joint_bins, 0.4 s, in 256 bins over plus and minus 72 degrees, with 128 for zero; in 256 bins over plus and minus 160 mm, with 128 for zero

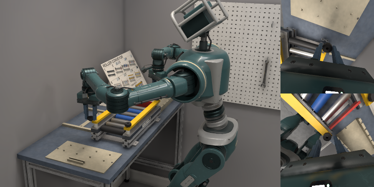R joints 84 38 -78 135 -88 99 37, 291 -109 961, 0 0 -100, 86 -51 0, 42. L joints 82 57 -79 99 -94 95 136, 472 296 937, 0 0 -100, 100 9 0, 31. Torso joints 370. Base. Camera -318 1537 1586, 37 -86 -34, -92 -40 1

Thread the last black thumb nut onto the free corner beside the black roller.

128 128 128 128 128 128 128 97 129 123 129 132 128 131 166 4 128 128 128 128
